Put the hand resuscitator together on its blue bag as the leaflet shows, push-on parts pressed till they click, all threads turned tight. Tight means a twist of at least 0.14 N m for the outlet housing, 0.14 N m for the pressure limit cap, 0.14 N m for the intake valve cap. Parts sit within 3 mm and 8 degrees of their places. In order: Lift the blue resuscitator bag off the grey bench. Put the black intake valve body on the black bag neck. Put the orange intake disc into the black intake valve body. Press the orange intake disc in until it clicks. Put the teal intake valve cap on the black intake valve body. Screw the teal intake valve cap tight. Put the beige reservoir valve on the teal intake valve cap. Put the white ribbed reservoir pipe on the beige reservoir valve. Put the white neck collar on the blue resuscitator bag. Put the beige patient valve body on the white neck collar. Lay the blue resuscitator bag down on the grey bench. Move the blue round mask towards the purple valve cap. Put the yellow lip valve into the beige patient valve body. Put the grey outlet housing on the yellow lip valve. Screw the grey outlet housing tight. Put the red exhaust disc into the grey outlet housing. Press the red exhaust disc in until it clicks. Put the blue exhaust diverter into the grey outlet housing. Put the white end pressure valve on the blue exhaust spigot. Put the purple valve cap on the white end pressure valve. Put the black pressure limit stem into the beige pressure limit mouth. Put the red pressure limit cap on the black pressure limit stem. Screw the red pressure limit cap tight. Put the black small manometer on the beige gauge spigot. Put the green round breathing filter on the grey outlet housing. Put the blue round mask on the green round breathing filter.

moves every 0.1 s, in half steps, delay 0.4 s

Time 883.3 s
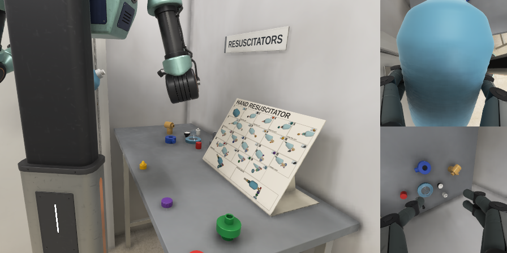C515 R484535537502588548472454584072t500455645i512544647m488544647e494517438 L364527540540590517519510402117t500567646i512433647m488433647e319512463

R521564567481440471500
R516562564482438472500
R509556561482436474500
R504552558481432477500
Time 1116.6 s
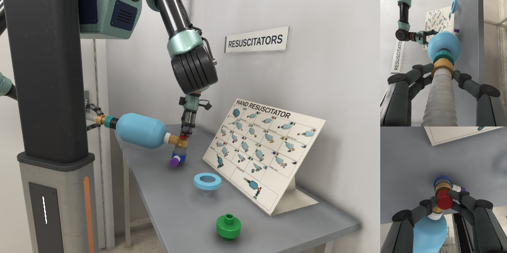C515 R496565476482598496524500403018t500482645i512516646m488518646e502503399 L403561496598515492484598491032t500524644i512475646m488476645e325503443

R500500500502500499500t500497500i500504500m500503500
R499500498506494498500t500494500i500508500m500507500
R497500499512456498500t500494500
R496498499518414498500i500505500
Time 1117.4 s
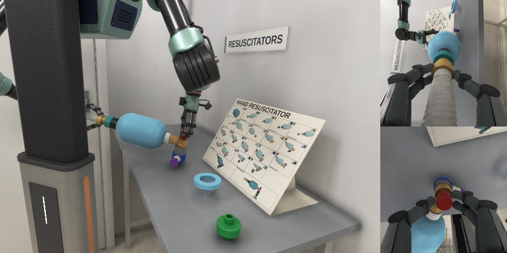C515 R497564476483599498534504406033t500475645i512524646m488525647e503502398 L404561496598515492484598491032t500524644i512475646m488476645e325502443

R499500498521384499500
R499500498520384497500
R499500498518384498500
R499500498518382498500
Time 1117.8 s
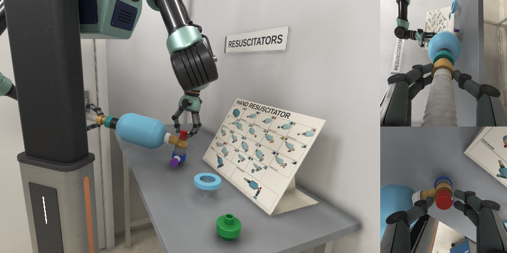C515 R496564475484599501591515460037t500473645i512527647m488527647e502501396 L403561496598515492484598491032t500524644i512475646m488476645e325503443

R502500499519382500500
R502498499519382500500
R502498499518384498500
R500500500518382498500
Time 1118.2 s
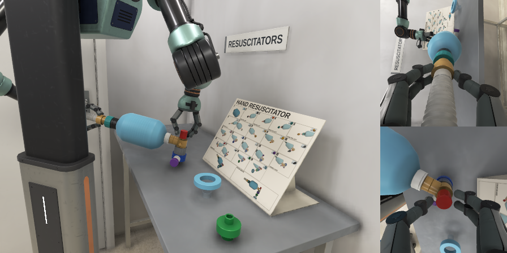C515 R496565475484599501590514541037t500473645i512527647m488527647e503500395 L403561496598515492484598491032t500524644i512475646m488476645e325502443

R500500500518384498500
R503500501518382498500
R502498499518384498500
R502500499519382500500
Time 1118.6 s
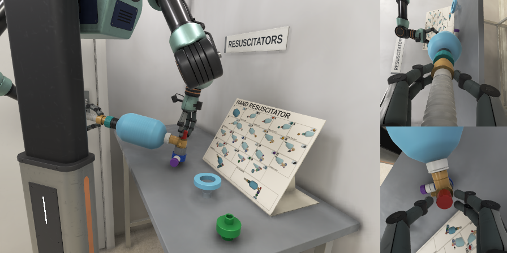C515 R496565475484599501530504595037t500473645i512527647m488527647e504499395 L404561496598515492484598491032t500524644i512475646m488476645e325503443

R500500500519380500500
R501500502518390498500
R501498502512428498500
R500498500506470500500
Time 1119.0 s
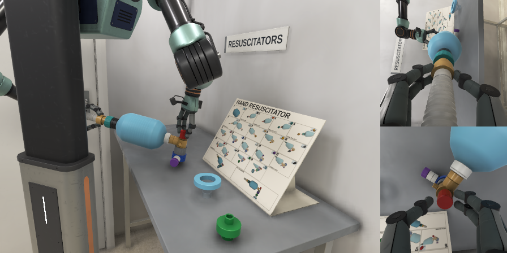C515 R497565475484599501451491587037t500473645i512527647m488527647e504500395 L404561496598515492484598491032t500524644i512475646m488476645e325503443

hold
R500500500500500500500
hold
hold
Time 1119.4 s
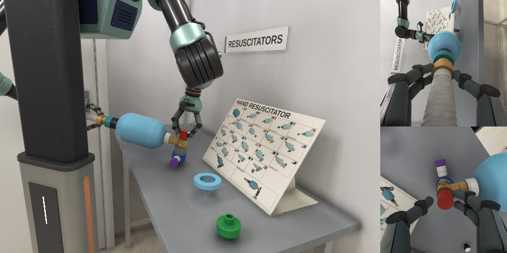C515 R497565475484599501407485532037t500473645i512527647m488527647e504500395 L404561496598515492484598491032t500524644i512475646m488476645e325502443

Rt500504500i500496500m500496500
Rt500508500i500492500m500492500
Rt500510497i500492498m500492498
Rt500502500i500498500m500498500
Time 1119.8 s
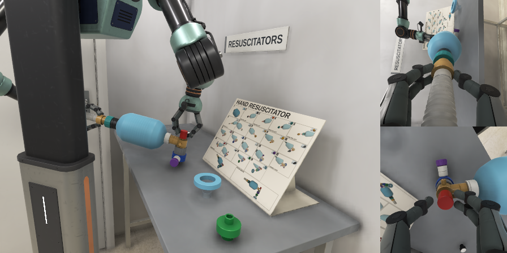C515 R497565475484599501406484530037t500473645i512527647m488527647e504499395 L404561496598515492484598491032t500524644i512475646m488476645e325503443

Rt500503501m500499500
Rt500507498i500494498m500494498
Rt500523489i500481493m500481493
Rt500534478i500470486m500471486
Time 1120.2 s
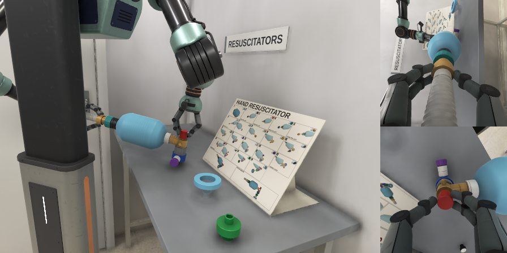C515 R497565475484599501406484530023t500481644i512521646m488520646e504499395 L404561496598515492484598491032t500524644i512475646m488476645e325503443

Rt500535477i500470485m500470485
Rt500535477i500470485m500470485
Ri500470486m500470486
Rt500534478
hold
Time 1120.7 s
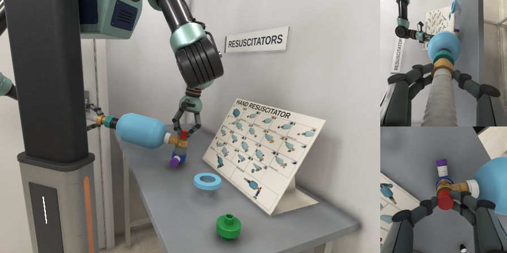C515 R497565475484599501406484530017t500484643i512518645m488518645e504499395 L404561496598515492484598491032t500524644i512475646m488476645e325503443

hold
hold
R500496500
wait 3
R497496499492546501500
R497496499484594502500
R497498499481618500500
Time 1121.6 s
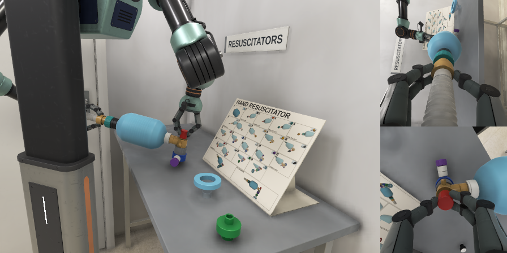C515 R497565475484599502406484530017t500484643i512518645m488518645e505499395 L404561496598515492484598491032t500524644i512475646m488476645e325503443

R497498499481620500500t500533480i500473487m500471486
R497498499479622501500t500528485i500477490m500475489
R499498498480620503500t500524488i500480492m500478491
R499498498482620502500
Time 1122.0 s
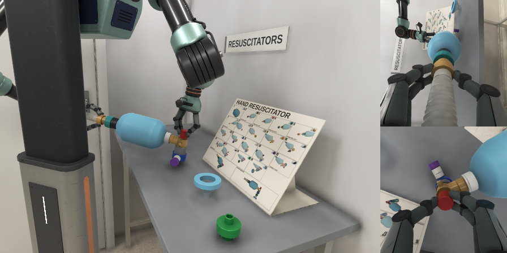C515 R497565475484599501426487566016t500484643i512517645m488518645e505499395 L404561496598515492484598491032t500524644i512475646m488476645e325503443

R499498498479622501500t500527486i500478490m500477490
R498498501479622501500t500530483i500475488m500474488
R499498503479620501500t500534479i500472486m500471486
R499498503481620500500t500535478i500471486m500469485
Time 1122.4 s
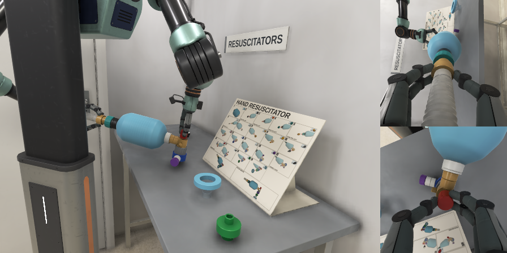C515 R496565475484599501501499600017t500484644i512518646m488518645e504500395 L404561496598515492484598491032t500524644i512475646m488476645e325503443

R500498500479622501500
R500498500480620503500m500470485
R502498499482614502500
R503498501485596501500
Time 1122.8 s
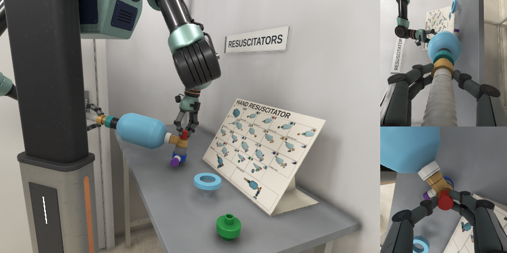C515 R496565475484599501575512565017t500484644i512517645m488518645e503500395 L404561496598515492484598491032t500524644i512475646m488476645e325503442

R502498499487578500500
R501498502489560500500
R500498500492548501500
R500498500494540500500
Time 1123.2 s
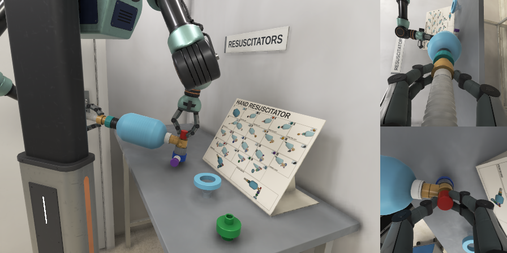C515 R496565475484599501598517488016t500484644i512517645m488517645e503500395 L404561496598515492484598491032t500524644i512475646m488476645e325503443

R502498499494536500500
R502498499494532500500
R502498499496526499500
R500498500498518501500
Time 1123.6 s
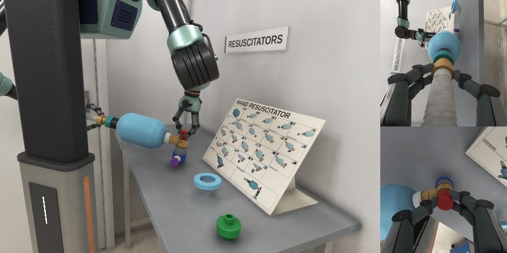C515 R496565475484599502585515449016t500484644i512517645m488517645e502501396 L404561496598515492484598491032t500524644i512475646m488476645e325503443

hold
hold
hold
R500496500497512499500
